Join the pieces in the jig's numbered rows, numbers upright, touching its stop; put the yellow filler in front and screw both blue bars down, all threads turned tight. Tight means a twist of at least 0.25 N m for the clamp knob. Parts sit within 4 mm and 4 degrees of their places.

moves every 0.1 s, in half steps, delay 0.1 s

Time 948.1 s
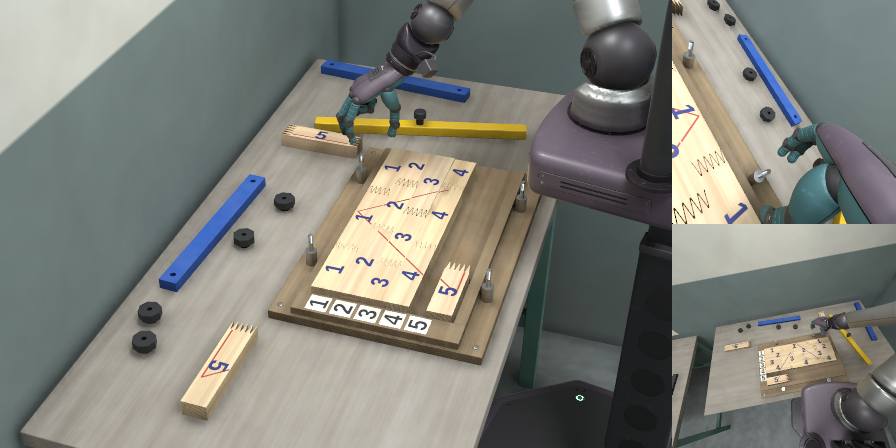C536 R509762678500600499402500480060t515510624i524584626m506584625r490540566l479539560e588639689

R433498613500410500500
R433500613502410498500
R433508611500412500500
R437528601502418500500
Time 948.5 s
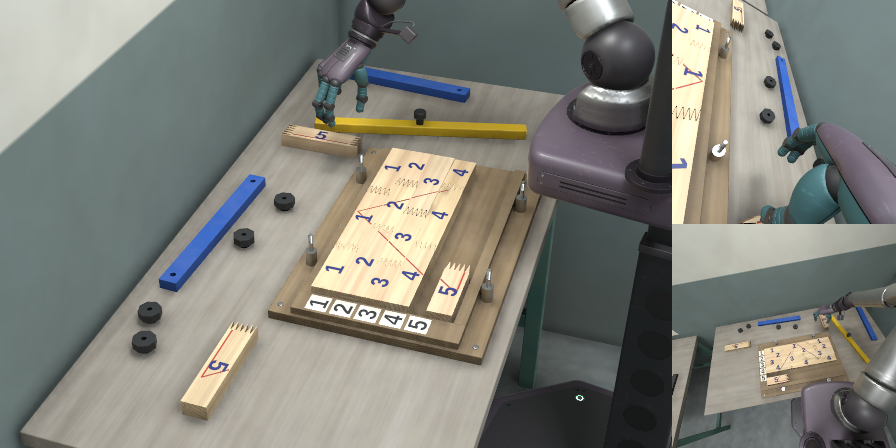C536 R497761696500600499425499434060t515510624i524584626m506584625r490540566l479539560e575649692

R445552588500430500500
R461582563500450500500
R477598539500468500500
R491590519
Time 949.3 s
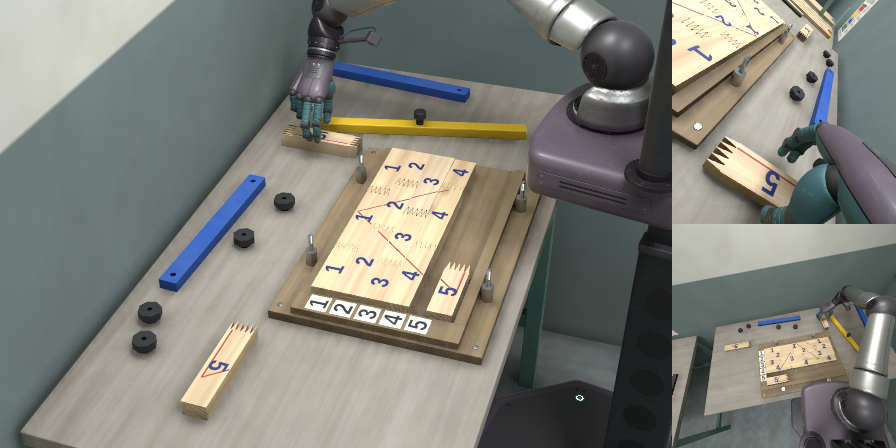C536 R486781714500600499464500407060t515510624i524584626m506584625r490540566l479539560e557685700

R502500498
hold
Rt500502500m500499500
R502504500t500506500i500496500m500495500
R502514498
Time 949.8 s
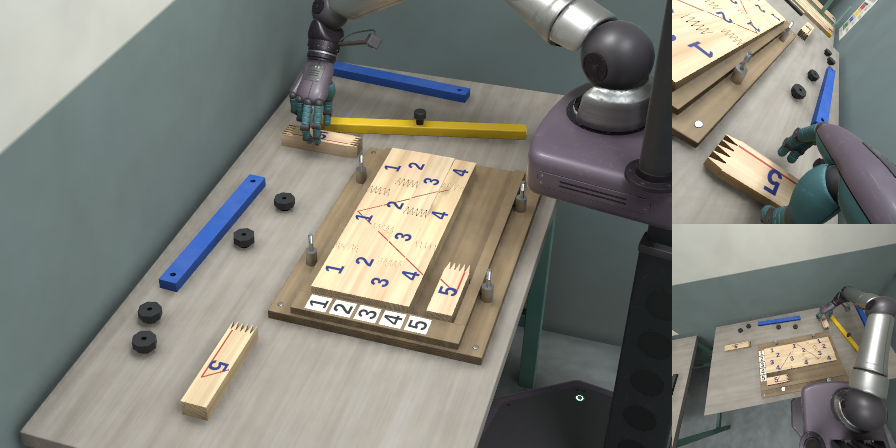C536 R486782714500600500464500407058t515511624i524584626m506584625r490540566l479539560e556685700

R504522499t500505500i500495500m500495500
R502524498t500504500i500495500m500495500
R502518500t500504500i500495500m500495500
R502512498t500503500i500494500m500495500
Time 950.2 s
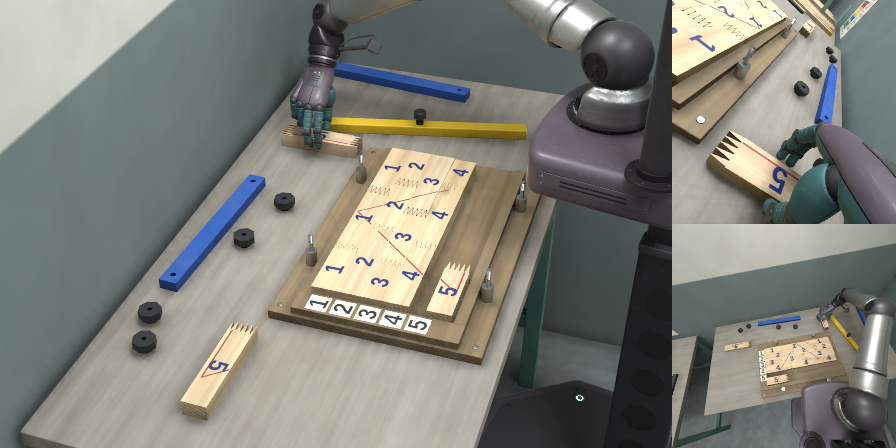C536 R486785714500600500464500407045t515517624i524578626m506577625r490540566l479539560e556687700

R502504498t500504500i500494500m500495500
Rt500504500i500494500m500499500
Rt500508499i499496499m500496499l500500499
Rt502523494i499489497m500489496r500500497l500500497
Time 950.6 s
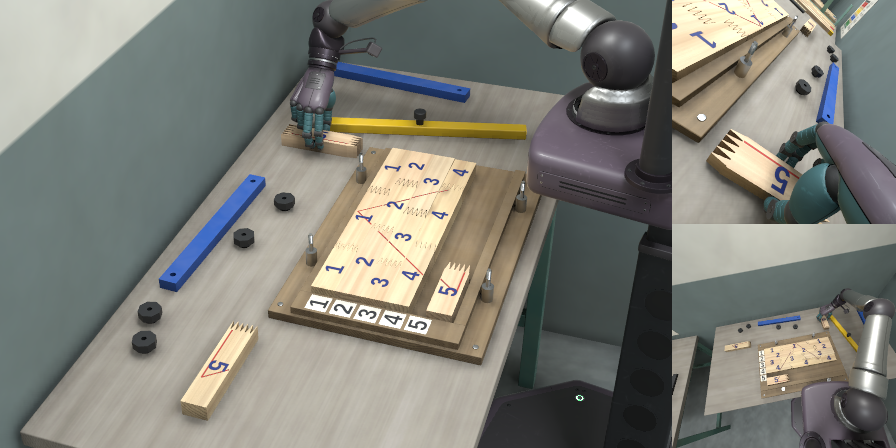C536 R486786714500600500464500407039t515519625i524573626m506574626r490540566l479539560e556688701

Rt504537487i498482494m499482493
Rt504539485i498480494m499481493r500500497l501500497
R502488498t504539485i497478494m499479493r500500497
R502472498r500500497l501500498
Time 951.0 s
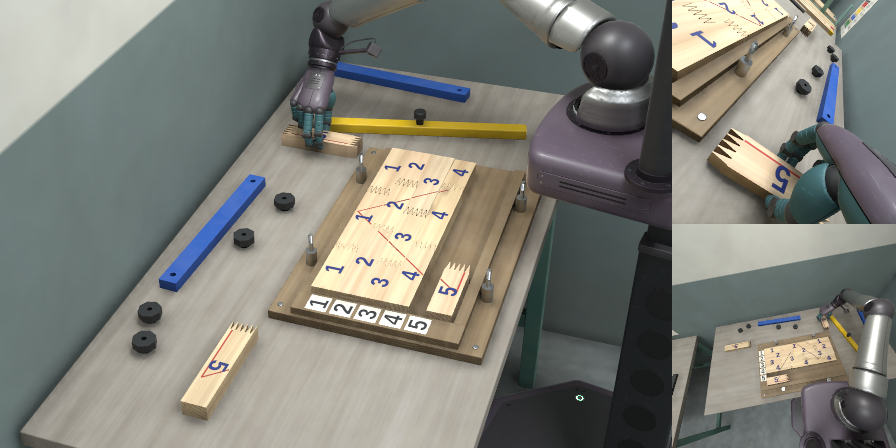C536 R486786714500600500464500407036t515522624i524572625m506572625r490540562l479539556e556689701

R502444498i498478494r500500497l500500498
R503414496500498500500r500500497l500500498
R510394485500492500500
R523388469500484500500m499480492r500501498l500501498e520408479
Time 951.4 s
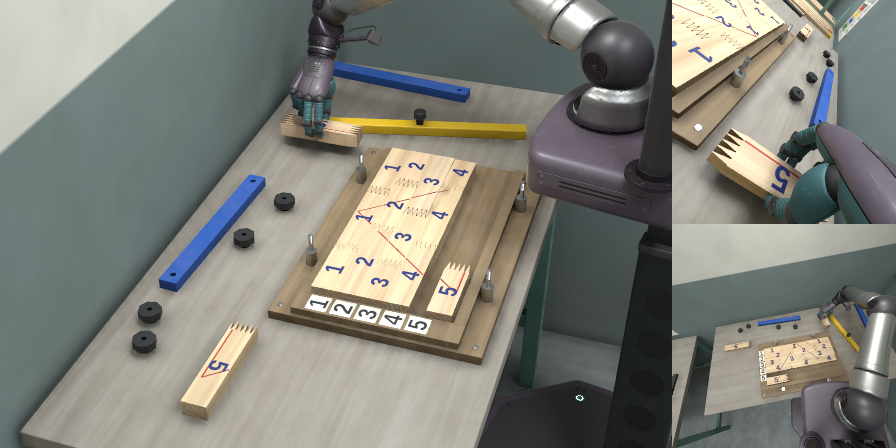C536 R486777714500600500465500406036t515521624i524572625m506572625r490540559l479540554e557683700

R541406446500474500500e522406475
R555434426500464500500
R567464410500456500500r499501499l500501499
R573484402500452500500
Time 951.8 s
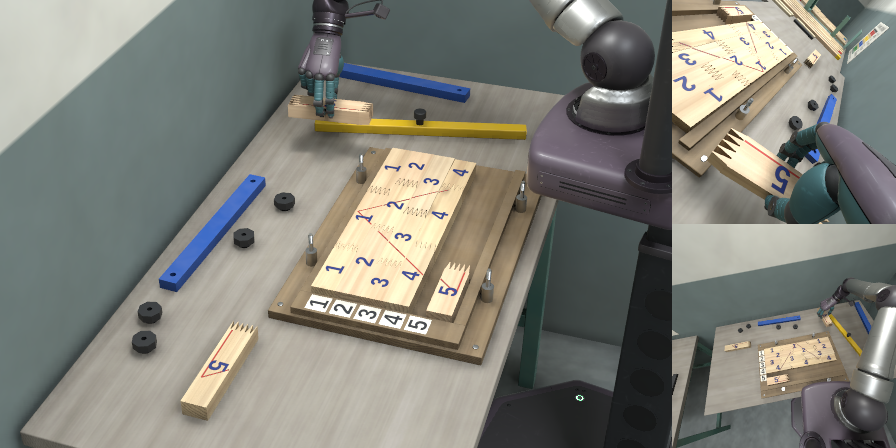C536 R493763705500600500479500402036t515521624i524572625m506572625r490541557l479541552e561668697

R573494398498450500500
R573498398498450500500r500502499
R573498398498450500500
R573498398500450500500
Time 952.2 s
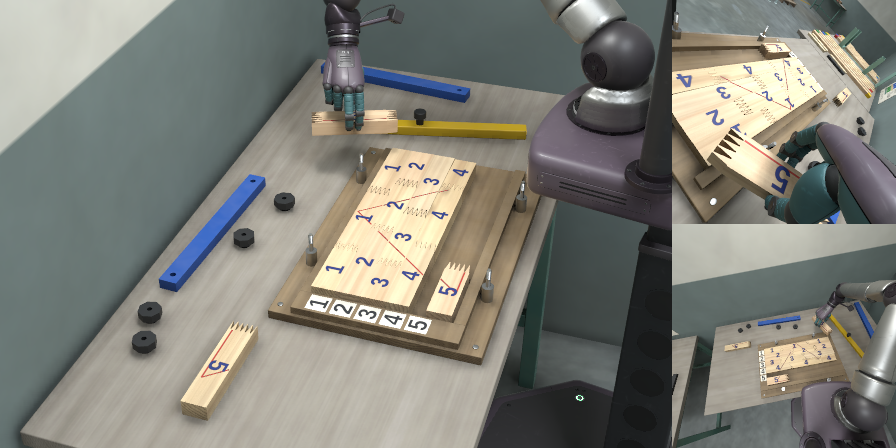C536 R504762689499600500506500400036t515521624i524572625m506572625r490542556l478541551e564658693

R575498399500450498500
R575498399500450498500
R575498399500450498500
R575498399500450500500
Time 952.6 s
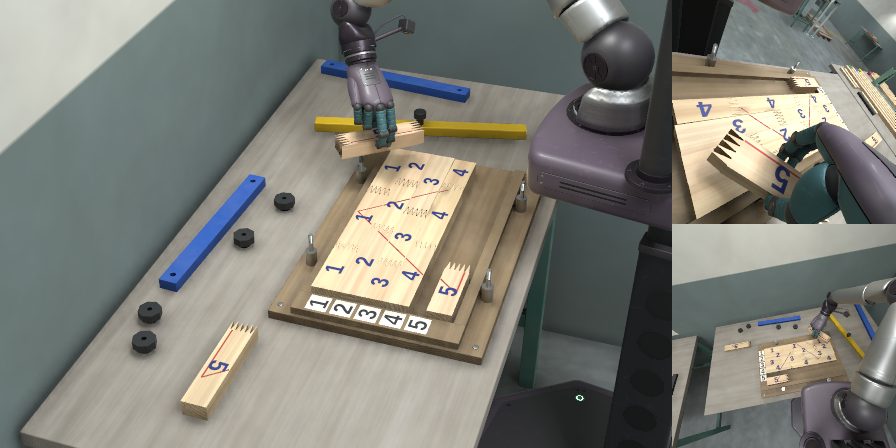C536 R516762673500600500534501406036t515521624i524572625m506572625r490543556l478541551e566651688

R575498399498450500500e497464459
R575498399498452500500
R573498398498452500500
R573498398500450500500
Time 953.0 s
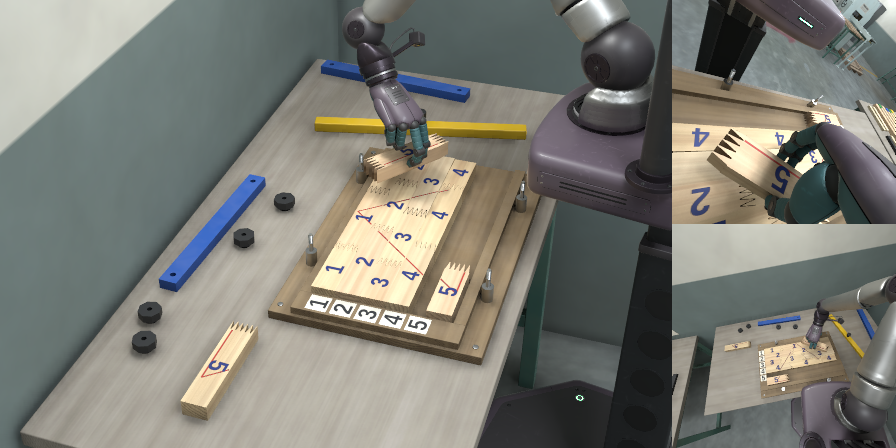C536 R528762656500600500558500419036t515521624i524572625m506572625r490543556l478541551e566645682

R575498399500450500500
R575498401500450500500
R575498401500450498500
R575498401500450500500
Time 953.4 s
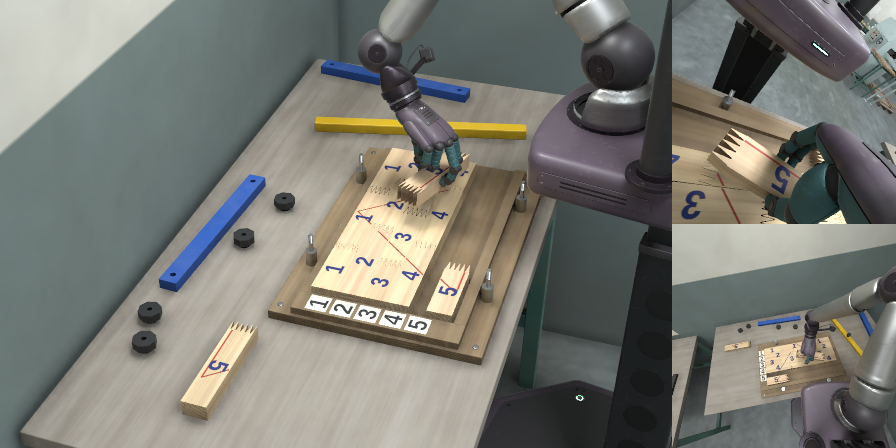C536 R539762640499600500579501438036t515521624i524572625m506572625r490543556l478541551e564640675

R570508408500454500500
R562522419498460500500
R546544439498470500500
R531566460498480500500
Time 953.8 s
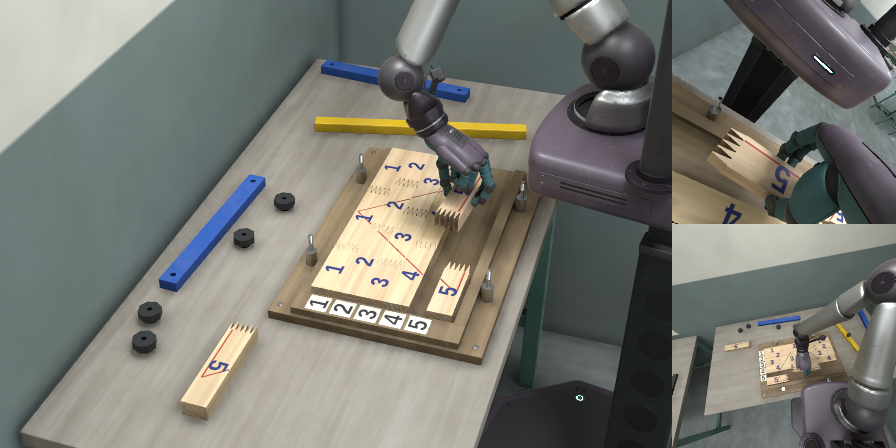C536 R550764625500600500592500460036t515521624i524572625m506572625r490543556l478541551e560639667

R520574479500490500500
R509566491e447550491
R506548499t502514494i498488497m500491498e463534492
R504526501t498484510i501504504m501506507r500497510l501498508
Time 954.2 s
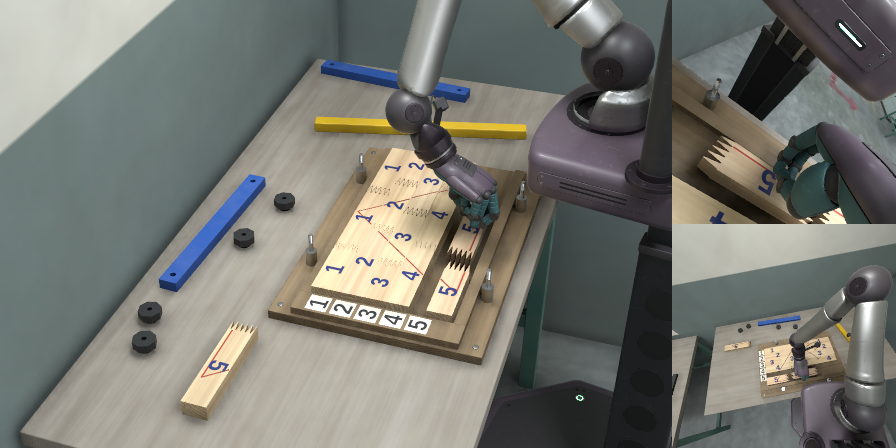C536 R553775621500600500594500466000t517550615i523557622m505554618r490543556l478541551e550647665

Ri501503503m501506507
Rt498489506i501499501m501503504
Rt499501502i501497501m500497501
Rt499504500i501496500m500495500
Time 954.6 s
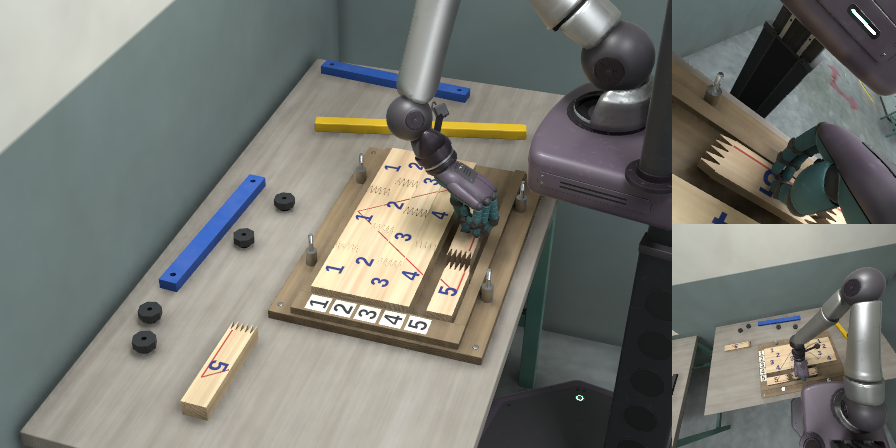C536 R553778621500600500594500466003t516538624i524557625m506556625r490540566l479539559e548649664

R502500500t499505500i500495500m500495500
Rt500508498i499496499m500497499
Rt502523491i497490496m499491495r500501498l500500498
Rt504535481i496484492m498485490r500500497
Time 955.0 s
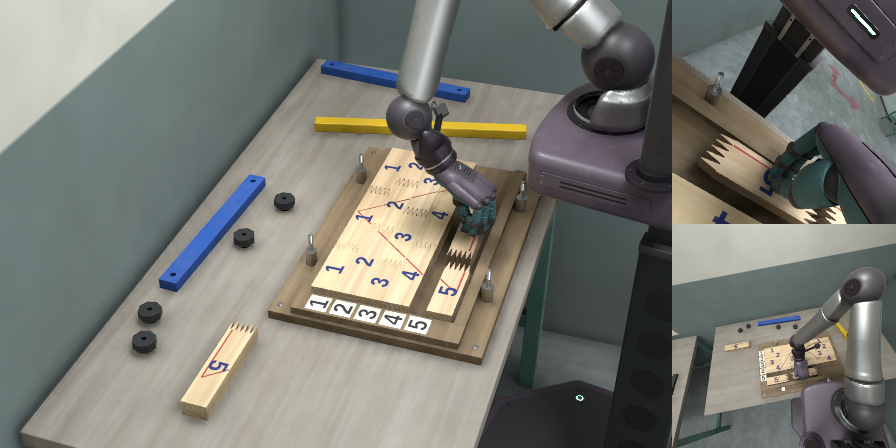C536 R553778621500600500594501466000t515543624i523552625m506552625r490540566l479539559e548649664

Rt505532482i497485493m499486491r500500498
Rt502510493i500499498m499501498
Rt500480501i501516501m500516501r500500502l500500502
Rt499468503i501525502m501528503
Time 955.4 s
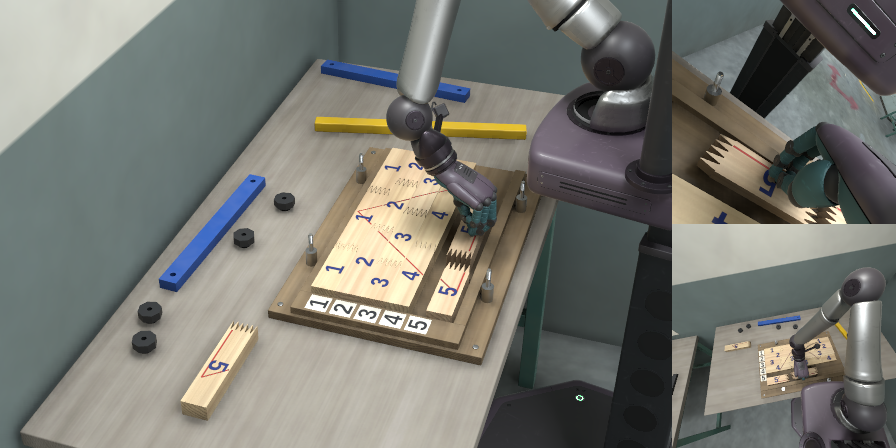C536 R553778621500600500594500466000t516549621i525554625m505552623r490540564l479539557e548649664

Rt498466503i501525501r500500502
Rt499480501i500519500m500515501
Ri499507499
Ri499501500
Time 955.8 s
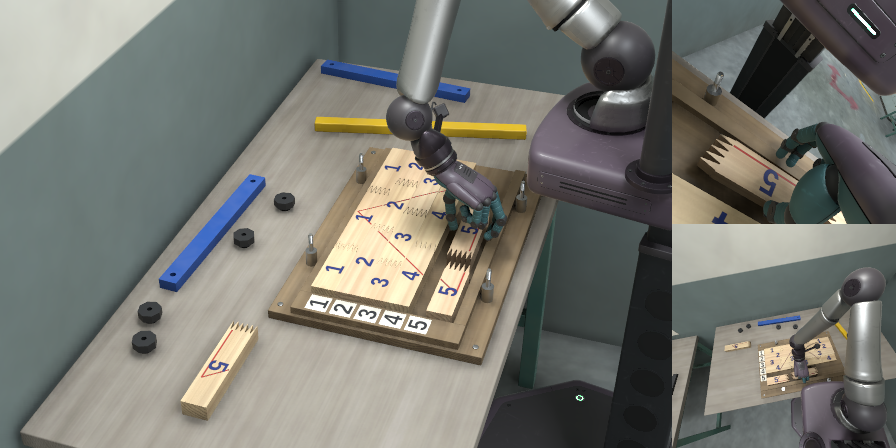C536 R553778621500600500594500466052t514514624i525582626m506580626r490540566l478539559e548649664

Rt501500500i499498500m500500499
hold
R502494500
R502484500
R502464500
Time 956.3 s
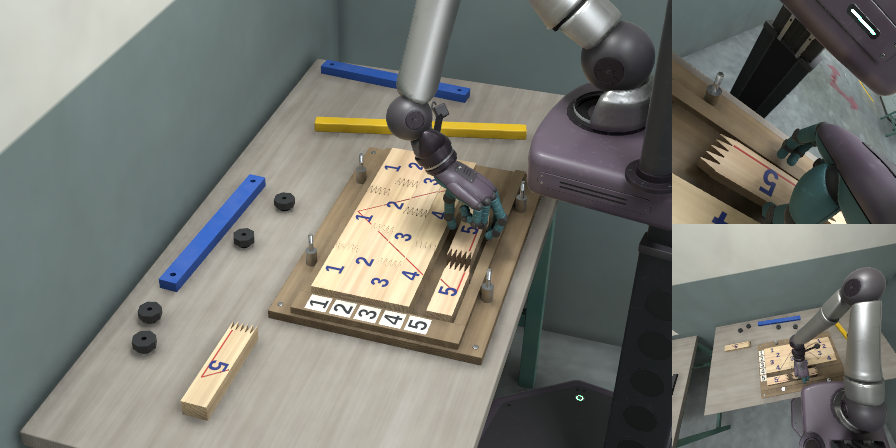C536 R553777621500600500594500466052t515513624i524581626m506580625r490540566l478539559e548649664

R504438501
R504416501
R504404503
R502408502
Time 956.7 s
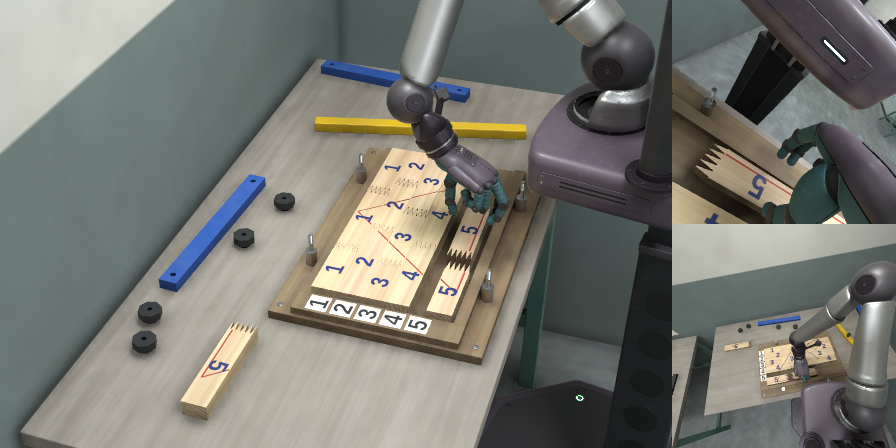C536 R553766621499600500594501466052t515513624i524581626m506580625r490540566l478539559e557640664

R502424500
R502446500
hold
hold
